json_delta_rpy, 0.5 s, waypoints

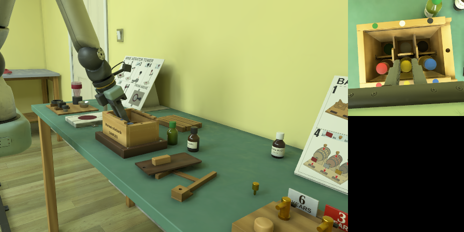R 404 -137 94, 44 0 -90, 0 -100 0, 22. Camera -11 -947 332, 60 77 -24, 79 -61 3

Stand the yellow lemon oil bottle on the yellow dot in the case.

{"arm": {"position": {"x": 0.4, "y": 0.5, "z": -0.5}, "rotation": {"roll": -0.1, "pitch": -0.3, "yaw": 0.0}, "grip": 0.34}}
